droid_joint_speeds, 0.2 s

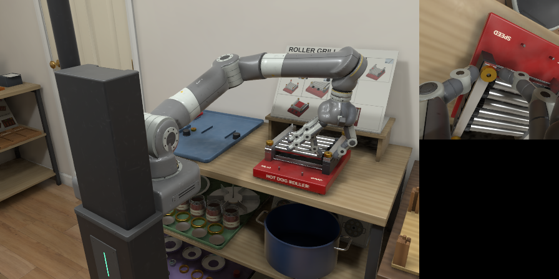R joints -5 74 -97 94 26 127 109, 455 -366 117, -4 11 -99, -41 91 11, 30, tips 0 -28 176, 30 120 161, 0 25 178, -30 121 160. Torso joints 697. Base. Camera -592 -725 620, 72 58 -39, 61 -79 -5

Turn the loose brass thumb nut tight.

[-0.04, -0.16, 0.16, -0.06, -0.08, -0.27, -0.54, 0.80, 0.000, 0.000, 0.000, 0.000, 0.016, -0.013, 0.000, 0.000, 0.000, 0.000, 0.009, -0.006, 0.000, 0.000, 0.000, 0.00]
